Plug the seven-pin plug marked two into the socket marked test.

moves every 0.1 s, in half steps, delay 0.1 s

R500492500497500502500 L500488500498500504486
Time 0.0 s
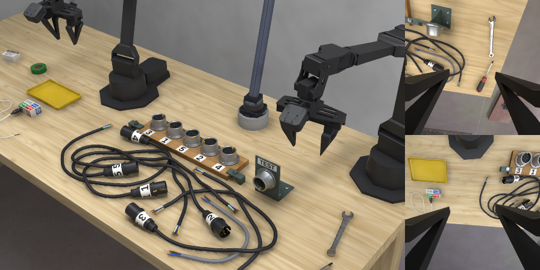C535 R386691652501600501584500446066 L549702522502600501584499446066

L494490499497506502500
L487492499497512502500
L474500502497526500500
L460510502497542500500
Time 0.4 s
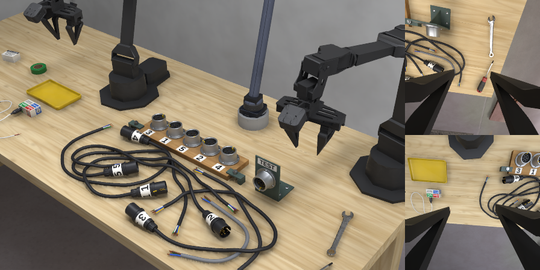C535 R386691652501600501584500446066 L548703522502600501582499443052

L445522506499558498500
L433530507499568498500
L426532507500574497500
L421530510500578497500
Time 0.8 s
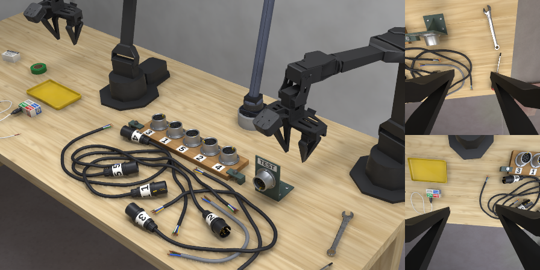C535 R386691652501600501584500446066 L541708523506600501560498420052

L421526510502580496500
L425524513502580496500
L427526511504580495500
L428526510505578496500
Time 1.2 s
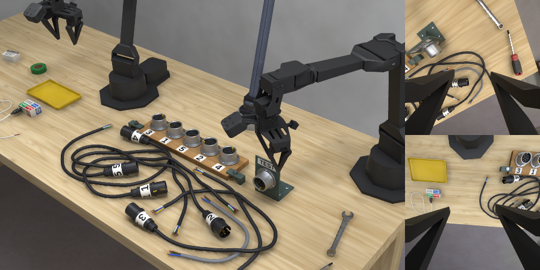C535 R386691652501600501584500446066 L529715525510599501519499402052

L427528509505578496500
L426530507505578496500
L425534505505578496500
L425540505506578495500
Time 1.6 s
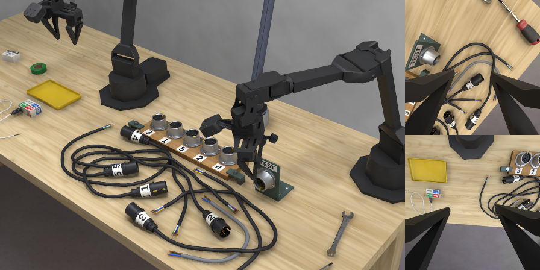C535 R386691652501600501584500446066 L518722526515599500475503403052

L423548506506578495500
L420556509506578495500
L418564510506572495500
L418570513506566495500
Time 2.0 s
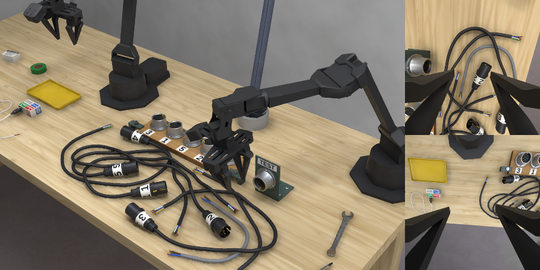C535 R386691652501600501584500446066 L507732527519598497436511424052

L424572511506554498500
L433570509504542499500
L443558507501528502500
L455538506500518503500
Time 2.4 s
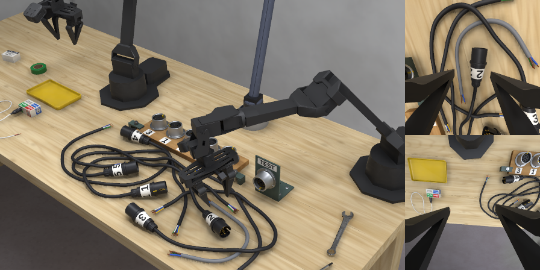C535 R386691652501600501584500446066 L496746529523597496417517446052

L468516506
L479498505
L485488503
hold
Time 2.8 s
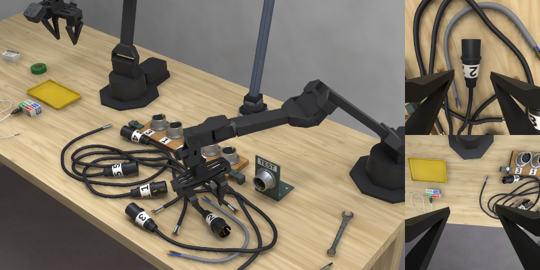C535 R386691652501600501584500446066 L492752530523597495415518451052

hold
L493480500498502507500
L497476500496498508500
L503486498494494509500
L510496497494492509500
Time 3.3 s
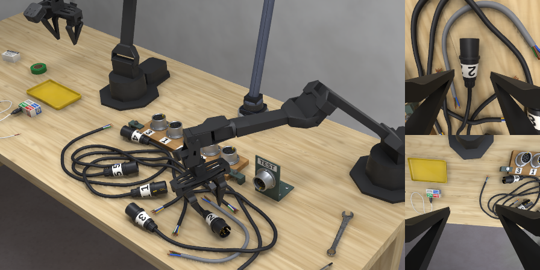C535 R386691652501600501584500446066 L492753530523597495415517451052

L511500495494492509500
L511504492494492509500
L507504490
L505500486
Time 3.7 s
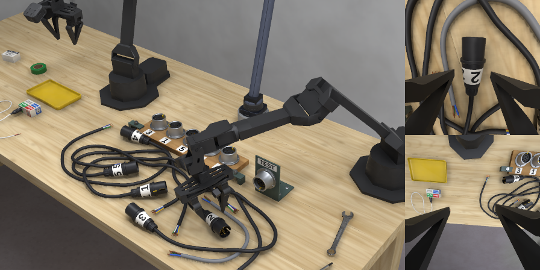C535 R386691652501600501584500446066 L494759530523597495417517447052

L501492487
L499482488497496510460
L497474490496498508460
L497468492496498508460
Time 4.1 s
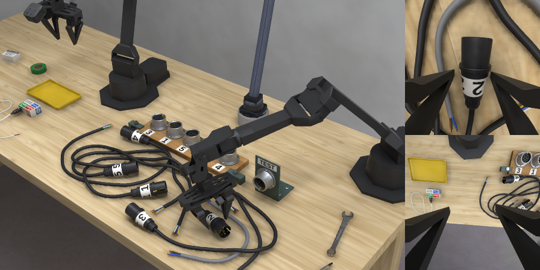C535 R386691652501600501584500446066 L496765529523597494417516446052

L497462492496498508460
L495462494499498508464
hold
hold
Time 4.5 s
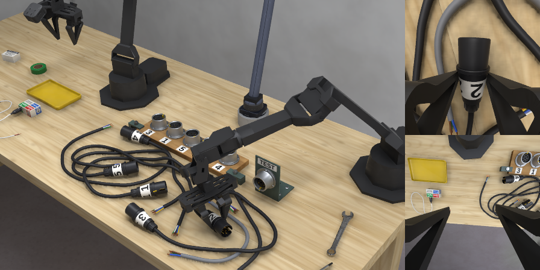C535 R386691652501600501584500446066 L496765529523597494417516446036

hold
L494462492496498508500
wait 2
L490450493497496510500
L490436493498492511500
L492424493497486512500
L496412491495478514500
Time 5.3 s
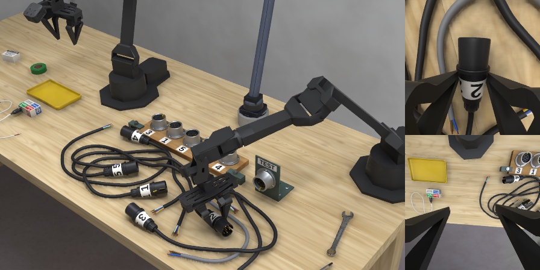C535 R386691652501600501584500446066 L497765530524597496418517445035

L502408489491464519500
L509412491488452521500
L517424493486438525500
L522438496483430525500
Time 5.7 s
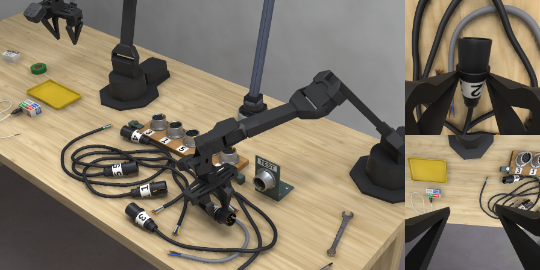C535 R386691652501600501584500446066 L498757530520598497430512429035

L525446497480424527500
L528452497477422526500
L528456497477422526500
L527458503478422524500
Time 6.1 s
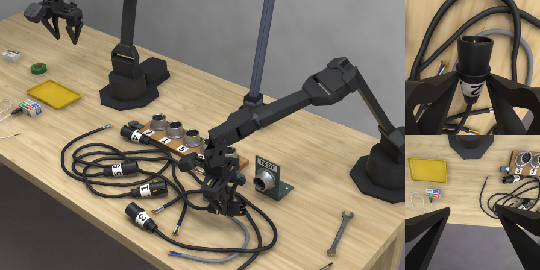C535 R386691652501600501584500446066 L503755530512599494466498406035

L526462506477422519500
L527464507479422515500
L529466506478420511500
L531468502479420508500
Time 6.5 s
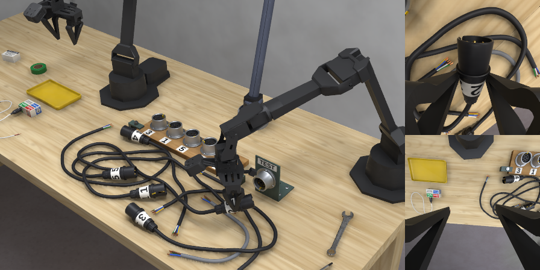C535 R386691652501600501584500446066 L508754532510599488511487401035

L531468502478420506500
L528470502476424505500
L522476504469434498500
L515482504463446487500
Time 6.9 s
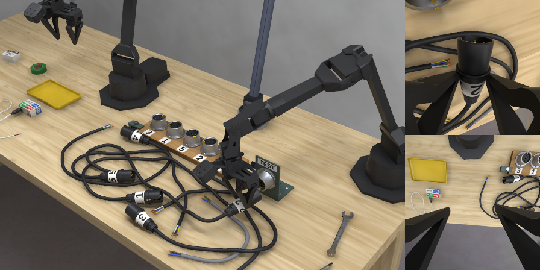C535 R386691652501600501584500446066 L514754533517597483552476418035

L509484506456462473500
L502486506449476460500
L498480507443488452500
L495476506442494448500
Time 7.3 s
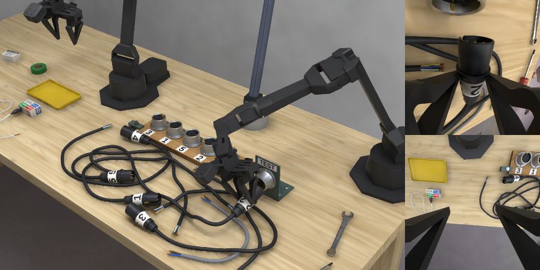C535 R386691652501600501584500446066 L516754535538586466560449439035

L495474506445496448500
L495474506450496455500
L494476505460498465500
L492478506471500477500
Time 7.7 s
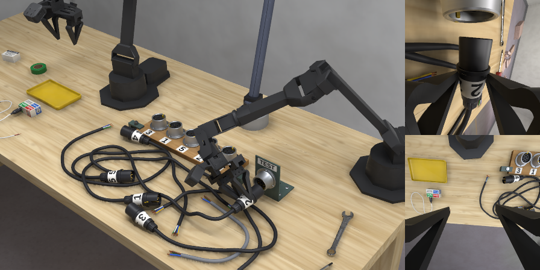C535 R386691652501600501584500446066 L516753537560559445541419458035

L492480503482500489500
hold
hold
L494480502487496499500
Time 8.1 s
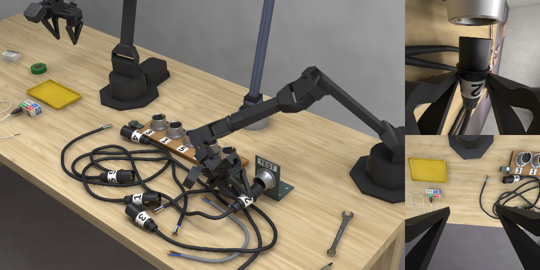C535 R386691652501600501584500446066 L516752538565548440533412465035

L496478508480492497500
L501476514475488493500
L503474520476490495500
L505470516483492500500
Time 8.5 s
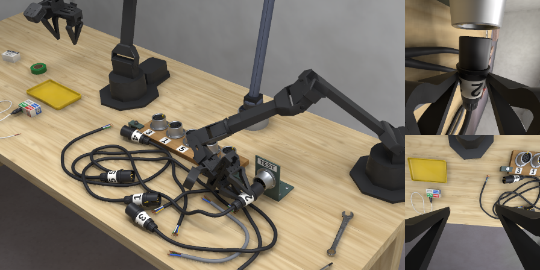C535 R386691652501600501584500446066 L517752539569540439530408474035

L505466514
L504468505495498506500
hold
L503470500
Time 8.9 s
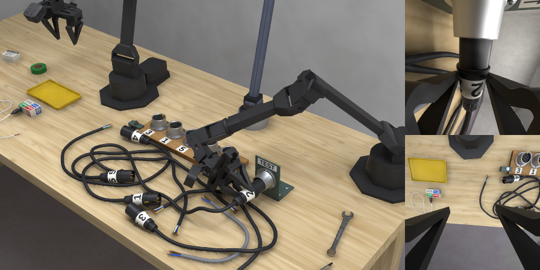C535 R386691652501600501584500446066 L518751541570536438529407479035

hold
hold
hold
hold
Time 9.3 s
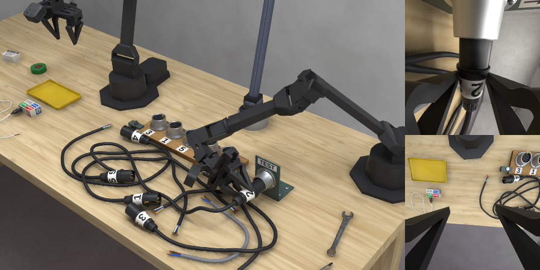C535 R386691652501600501584500446066 L518751541570536438529407479035

hold
L500476497500494503500
L495482494501490502500
L495484494503486498500
L497486492503484498500
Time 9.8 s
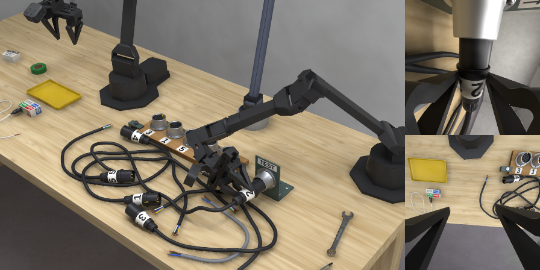C535 R386691652501600501584500446066 L517750542570536439529407479035

L499480496502488503500
L503472500500494507500
L504472505
L506472508
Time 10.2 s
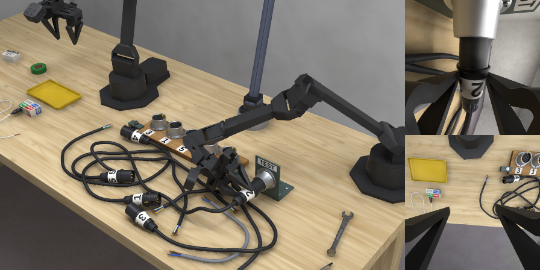C535 R386691652501600501584500446066 L517750542575536444528407478035

L507470512
L512470516
L512472516
hold
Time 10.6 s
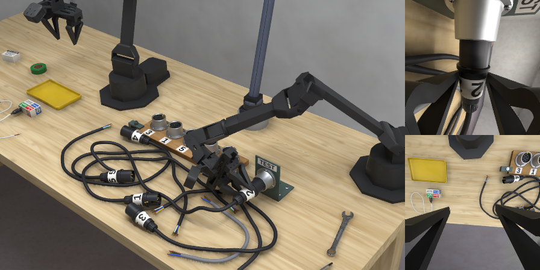C535 R386691652501600501584500446066 L518750542574537443530407478035

hold
hold
hold
L502474513499498506500
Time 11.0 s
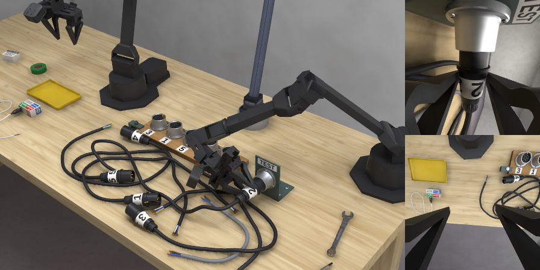C535 R386691652501600501584500446066 L519751544574536444528407478035

L504476529501500504500
L508480551504502502500
L509482570506504498500
L508484586508504497500
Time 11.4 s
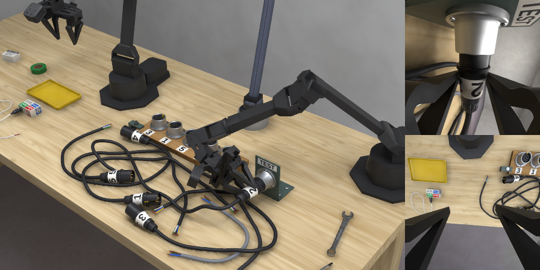C535 R386691652501600501584500446066 L520751545575536444528407478035

L507486594509506496500
L505486595
L505490602510508493500
L514500635516512488500
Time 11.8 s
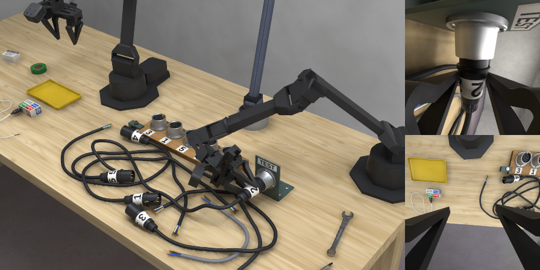C535 R386691652501600501584500446066 L521751545575536445528407478035

L522508670523514484500
L522510677524516482500
L494482499499500506500
hold
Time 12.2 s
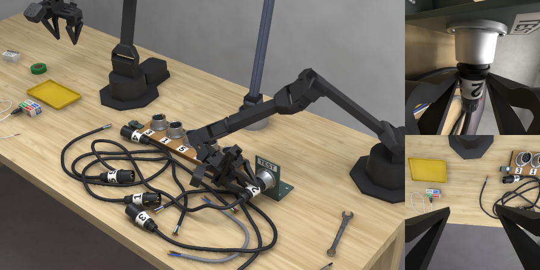C535 R386691652501600501584500446066 L522751546576536446527407477035

hold
R500492500 L495482494
hold
L497480485495500506500
L496478471493500508500
L496476461491498509500
L497476458
L497478465
L499480478495500506500
L501480487
L500480490496500505500
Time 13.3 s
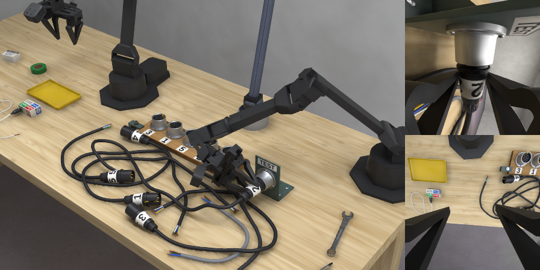C535 R386691652501600501584500446066 L522751546576536445527407477035

hold
hold
L499482491498498507523
hold
hold
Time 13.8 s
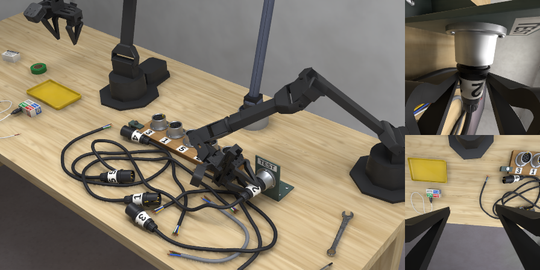C535 R386691652501600501584500446066 L522751546575536445527407477039

L496480495
L490474497500500510500
L483466500505500516500
L474458502512500523500
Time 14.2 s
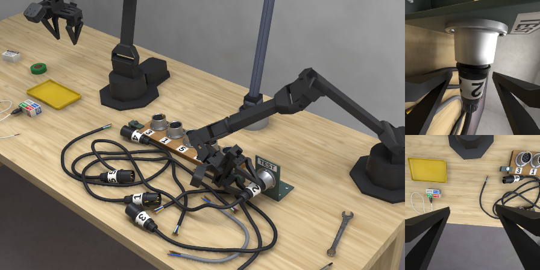C535 R386691652501600501584500446066 L522751546575536445527407477058

L465450503519500533508
L458440503525500541500
L457436502533500548500
L458430501536500553500
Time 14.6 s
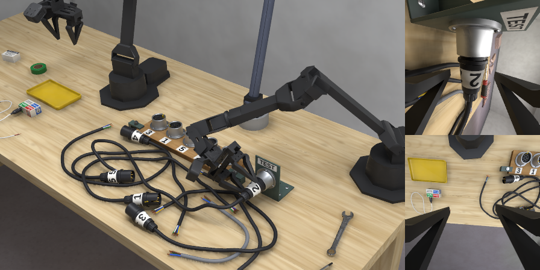C535 R386691652501600501584500446066 L518749547571548448536412469066

L463426497540500558500
L468422494542500558500
L476418490541500557500
L482418489538500552500
